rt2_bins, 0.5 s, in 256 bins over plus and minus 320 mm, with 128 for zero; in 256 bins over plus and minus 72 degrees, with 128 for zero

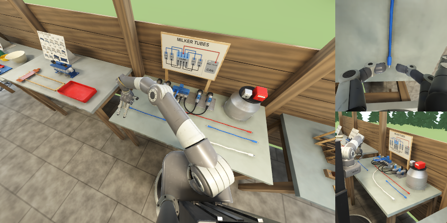R 612 524 47, -4 11 -99, -94 33 7, 22, tips 0 -24 158, 30 124 157, 0 22 160, -30 125 157. Base. Head 2 56. Camera 11 159 863, 56 2 -83, 3 -100 0

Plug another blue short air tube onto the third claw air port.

0 128 128 110 128 128 128 218 128 128 128 128 128 128 128 128 128 128 128 128 128 128 128 128 128
